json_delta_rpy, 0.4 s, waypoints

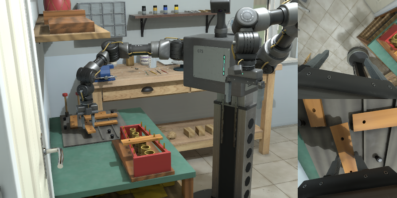R 530 -522 52, 1 0 -100, -92 40 -1, 41. L 499 389 364, 0 0 -100, 0 -100 0, 110. Base. Camera 1559 967 740, -68 -67 -29, -70 72 -3

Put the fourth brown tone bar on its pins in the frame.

{"right": {"position": {"x": 1.7, "y": 137.2, "z": 85.1}, "rotation": {"roll": 0.5, "pitch": 0.1, "yaw": 28.7}, "grip": 0.30}, "left": {"position": {"x": 0.0, "y": 0.2, "z": 0.5}, "rotation": {"roll": 0.0, "pitch": 0.1, "yaw": 0.0}}, "base": {"forward": -0.1, "left": 0.0, "turn_left": 0.0}}
